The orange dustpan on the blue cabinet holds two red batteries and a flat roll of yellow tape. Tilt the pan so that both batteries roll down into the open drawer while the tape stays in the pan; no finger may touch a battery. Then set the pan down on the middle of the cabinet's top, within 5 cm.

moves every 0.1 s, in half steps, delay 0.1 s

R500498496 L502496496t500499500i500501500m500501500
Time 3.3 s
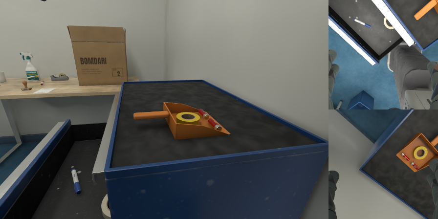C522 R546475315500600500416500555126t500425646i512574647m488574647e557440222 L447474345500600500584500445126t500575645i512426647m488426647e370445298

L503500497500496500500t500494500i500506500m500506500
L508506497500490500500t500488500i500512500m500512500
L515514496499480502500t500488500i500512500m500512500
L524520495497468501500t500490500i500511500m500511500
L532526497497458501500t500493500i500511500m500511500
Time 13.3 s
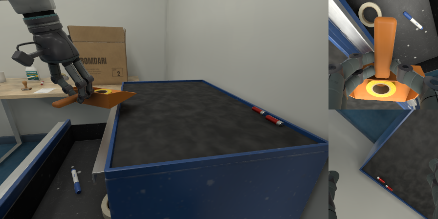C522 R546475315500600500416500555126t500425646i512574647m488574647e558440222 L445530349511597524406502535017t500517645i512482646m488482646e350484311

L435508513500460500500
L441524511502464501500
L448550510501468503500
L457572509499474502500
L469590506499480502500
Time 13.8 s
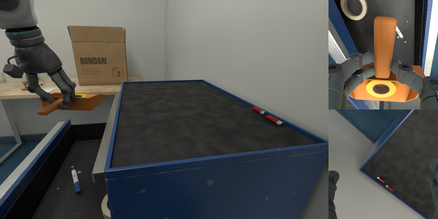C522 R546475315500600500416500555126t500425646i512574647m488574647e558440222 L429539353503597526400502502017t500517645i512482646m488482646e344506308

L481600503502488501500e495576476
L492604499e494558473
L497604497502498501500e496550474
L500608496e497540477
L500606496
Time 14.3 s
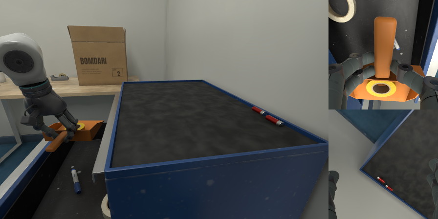C522 R546475315500600500416500555126t500425646i512574647m488574647e558440222 L426567354500597526400502494017t500517645i512482646m488482646e342528301

L500606496
L501602498
L499596497
L499586497
L500576496
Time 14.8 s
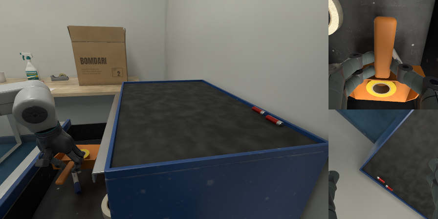C522 R546475315500600500416500555126t500425646i512574647m488574647e558440222 L426595354500597526400501494017t500517645i512482646m488482646e342535296

L502560496
L501538498
L499522497e505506502
L499508497
hold
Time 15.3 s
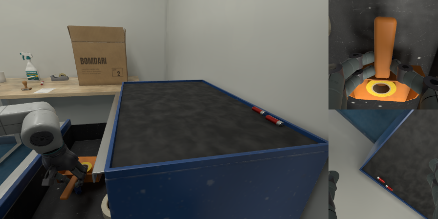C522 R546475315500600500416500555126t500425646i512574647m488574647e558440222 L426608354500597526400502494017t500517645i512482646m488482646e343539295

hold
hold
hold
hold
hold
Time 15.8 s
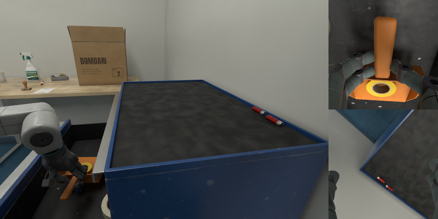C522 R546475315500600500416500555126t500425646i512574647m488574647e558440222 L426608354500597526400502494017t500517645i512482646m488482646e343539295

hold
L499492502496500500500
L498490504489500500500
L499488506483500499500
L500488504484500497500
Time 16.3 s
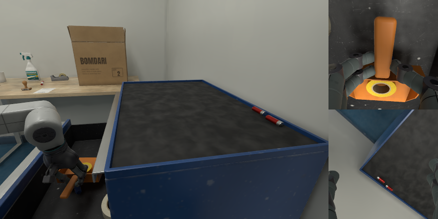C522 R546475315500600500416500555126t500425646i512574647m488574647e558440222 L426607355500598521400502494017t500517645i512482646m488482646e344539296

L500488504486500498500
L499492502490500498500
hold
hold
hold
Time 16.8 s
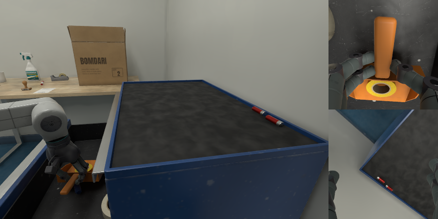C522 R546475315500600500416500555126t500425646i512574647m488574647e558440222 L426606356502599511400503494017t500517645i512482646m488482646e346541298

hold
hold
hold
hold
L499484502504500502500
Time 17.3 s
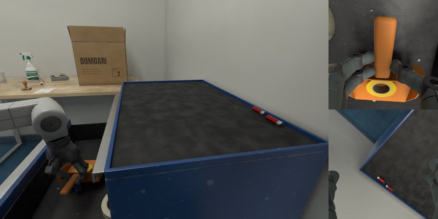C522 R546475315500600500416500555126t500425646i512574647m488574647e558440222 L426606356502599511400503494017t500517645i512482646m488482646e346541298

L497472507508500501500
L495450517510500502500
L493432525510500502500
L493412536511500500500
L491404540509500500500
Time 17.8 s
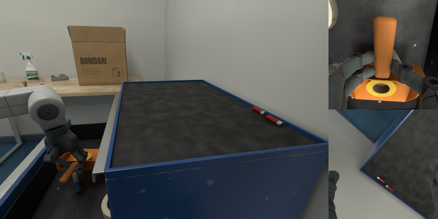C522 R546475315500600500416500555126t500425646i512574647m488574647e558440222 L424595361501598518400502494017t500517645i512482646m488482646e345537300

L490396543506500501500
L489396545
L488394547t500470484m500528487
L488394547
L489394545e523474537
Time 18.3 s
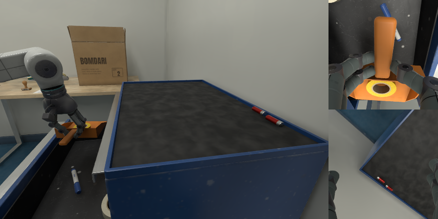C522 R546475316500600500416500555126t500425646i512574647m488574647e558440222 L422569374501598521400502494017t500517645i512482646m488482646e346527306

L489392545e533494539
L491396544e542508543
L491396544e551508549
L501404538502504501500e549496548
L512414527502508501500e542480543
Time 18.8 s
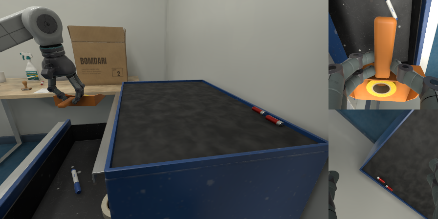C522 R546475316500600500416500555126t500425646i512574647m488574647e558440222 L419543386501598520400502494017t500517645i512482646m488482646e353524316

L531434509502514501500e534478532
L551456490503520499500e530480526
L569476473503526499500e525480522
L582490464500532500500e525482522
L594496456500536500500e533484525
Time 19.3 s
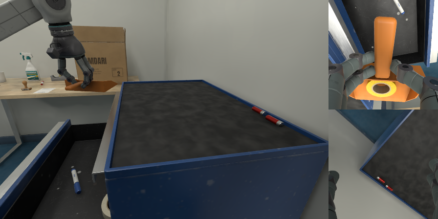C522 R546475315500600500416500555126t500425646i512574647m488574647e558440222 L431531386504598521401501512017t500517645i512482646m488482646e362518324

L603496454501538498500e542490528
L603496456501538498500e550494531
L605494455501540498500e556494531
L605496455500542500500e564496533
L606494457500542500500e571496532
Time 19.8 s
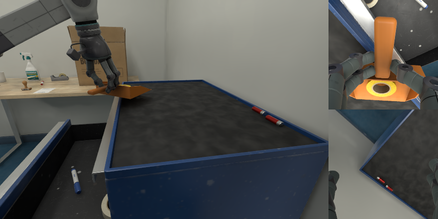C522 R546475315500600500416500555126t500425646i512574647m488574647e558440222 L458531375511598518411502546017t500517645i512482646m488482646e372515331

L606498459500540500500e570490529
L609496461501540498500e576490527
L611494462501540498500e583496524
L607496462501538498500
L608496463501538498500
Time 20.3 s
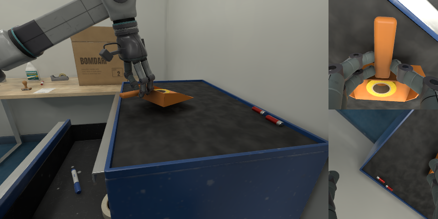C522 R546475316500600500416500555126t500425646i512574647m488574647e557440222 L490531364517598512436502577017t500517645i512482646m488482646e396513339

L610498463501540498500
L604500467500538500500
L601502468500536500500
L592510471500532500500
L583514476499528502500
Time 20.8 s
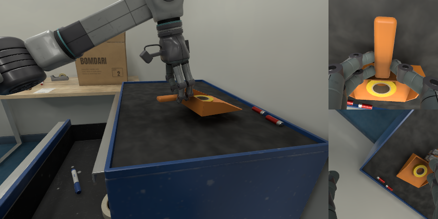C522 R546475315500600500416500555126t500425646i512574647m488574647e557440222 L515532356519598506463502593017t500517645i512482646m488482646e416512340

L568516480501522503500
L554516482501518503500
L536516488500512500500
L523514493500508500500
L511510496
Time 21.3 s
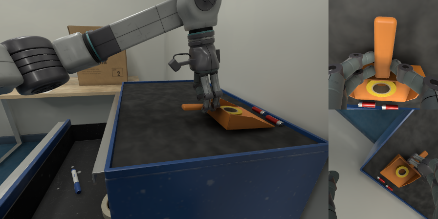C522 R546475315500600500416500555126t500425646i512574647m488574647e557440222 L530537352517598502479502598017t500517645i512482646m488482646e432512338

L503504497
L499498497500500500500
hold
L499496497
hold
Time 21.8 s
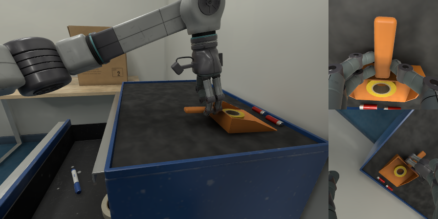C522 R546475315500600500416500555126t500425646i512574647m488574647e557440222 L531539352517599502481502598017t500517645i512482646m488482646e433512337

hold
hold
L498488499493500495500
L497478501487498490500
L497474503480498485500
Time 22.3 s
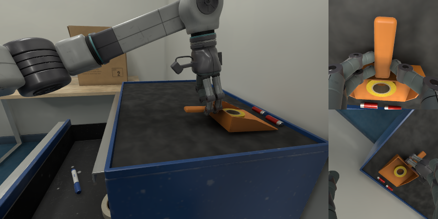C522 R546475315500600500416500555126t500425646i512574647m488574647e557440222 L531538352519598498481505598017t500517645i512482646m488482646e433512338

L497472501477498483500
L497474501475500482500
L497478501477500483500
L497486501480500485500
L498490499487500490500
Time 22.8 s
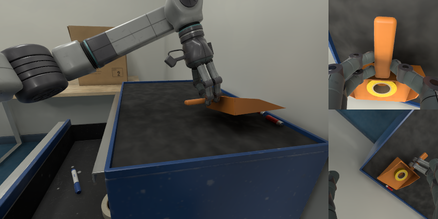C522 R546475315500600500416500555126t500425646i512574647m488574647e557440222 L531532353533592479482528594017t500517645i512482646m488482646e430516338

L497494497493500495500
hold
hold
hold
hold
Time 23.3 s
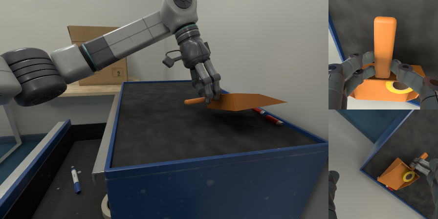C522 R546475315500600500416500555126t500425646i512574647m488574647e557440222 L530531353536590475483533593017t500517645i512482646m488482646e429518338

hold
hold
L500498496
hold
hold
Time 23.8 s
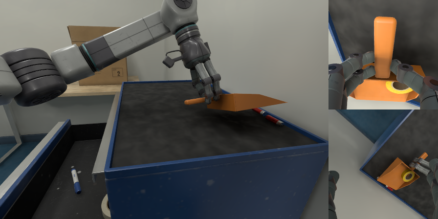C522 R546475315500600500416500555126t500425646i512574647m488574647e557440222 L531532352536590475483533593017t500517645i512482646m488482646e429518338

hold
L501498498505500502500
L503502497512500507500
L505508493518500513500
L504514491523500517500
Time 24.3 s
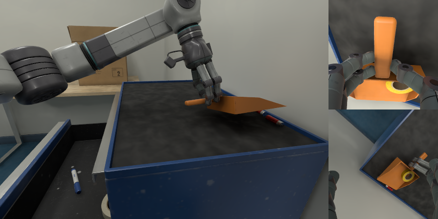C522 R546475315500600500416500555126t500425646i512574647m488574647e557440222 L531533352532592480482527595017t500517645i512482646m488482646e430517338

L503520493525500518500
L503524493526500516500
L503520493520500513500
L502514495514500508500
L510504498507500503500
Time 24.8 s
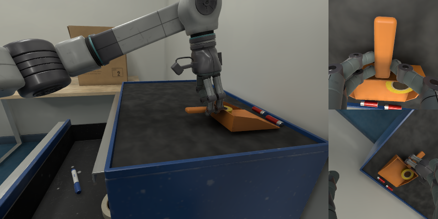C522 R546475315500600500416500555126t500425646i512574647m488574647e557440222 L532539352519598499480505598017t500517645i512482646m488482646e433513338

L517500501504500502500
L523496502
L525496502
L525496502
L521496503
